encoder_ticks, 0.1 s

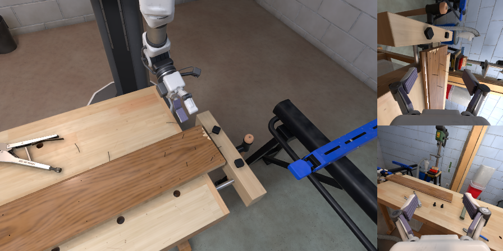R joints 141 53 101 66 -54 19, 603 -351 1150, 60 79 -7, 78 -57 25, 96. L joints 101 17 124 -156 -86 95, 490 444 863, 66 60 -45, 36 27 89, 96. Torso joints 710. Camera 905 483 1388, -59 -6 -80, -16 99 5
3652,2648,3201,2803,1435,2265,96,3197,2241,3459,274,1068,3127,96,710

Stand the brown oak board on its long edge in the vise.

3652,2649,3200,2802,1434,2266,96,3111,2218,3422,302,931,3186,96,710
